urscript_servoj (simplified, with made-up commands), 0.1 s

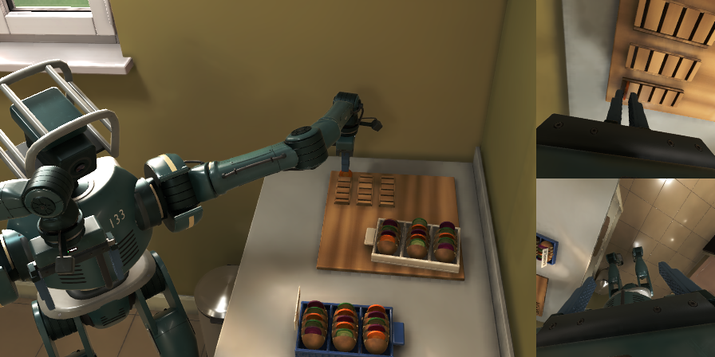R joints 152 18 -110 85 -33 100 -119, 347 -57 377, 0 0 -100, 0 -100 0, 110. L joints 120 61 82 70 69 78 -80, -11 749 63, -1 0 -100, 76 -65 -1, 12. Torso joints 340. Base. Camera 1137 -95 1136, -70 36 -62, 50 86 -7
right: servoj([2.6582, 0.3192, -1.9262, 1.4892, -0.5696, 1.7372, -2.0781])
right: rq_move(0)
left: servoj([2.0962, 1.0593, 1.4257, 1.2188, 1.2107, 1.3575, -1.4015])
left: rq_move(227)
set_torso([0.340])
set_base([0.000, 0.000, 0.0000])

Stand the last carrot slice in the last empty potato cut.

left: servoj([2.0852, 1.0672, 1.4619, 1.2229, 1.2067, 1.3248, -1.4020])
set_base([0.000, 0.000, 0.0001])
